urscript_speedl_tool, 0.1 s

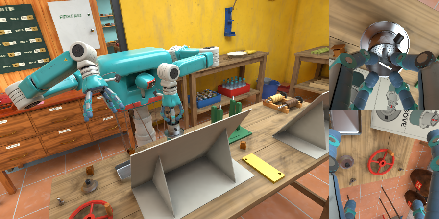R -240 264 575, 22 88 -41, -22 -37 -90, 126, tips 0 -73 123, 72 0 123, 0 72 123, -72 0 123. L -6 403 736, 0 100 1, -8 -1 100, 27, tips 0 20 122, 20 0 123, 0 -20 123, -19 0 122. Base. Camera 1358, -5 43 90, 99 11 0

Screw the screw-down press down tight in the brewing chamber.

speedl(in_tool([0.000, 0.000, 0.000, 0.00, 0.00, 0.00]), a=5) # right
rq_move(0) # right
set_thumb([0.000, 0.000, 0.000]) # right
set_index([0.000, 0.000, 0.000]) # right
set_middle([0.000, 0.000, 0.000]) # right
set_ring([0.000, 0.000, 0.000]) # right
speedl(in_tool([-0.006, -0.002, 0.004, 0.00, 0.01, -1.88]), a=5) # left
rq_move(210) # left
set_thumb([0.000, -0.047, 0.003]) # left
set_index([-0.023, 0.000, 0.011]) # left
set_middle([0.000, 0.021, 0.011]) # left
set_ring([0.019, 0.000, 0.002]) # left
set_base([0.000, 0.000, 0.00])
